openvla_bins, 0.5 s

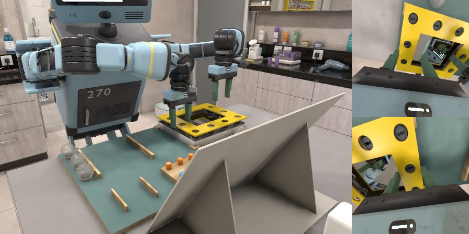R 17 17 926, 1 93 37, -80 23 -56, 55. L 176 -82 1011, 0 93 37, -80 22 -56, 57. Base. Camera 420, 0 -93 -37

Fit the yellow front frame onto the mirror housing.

128 139 133 127 128 127 98 128 128 128 128 128 128 133 128 128 128
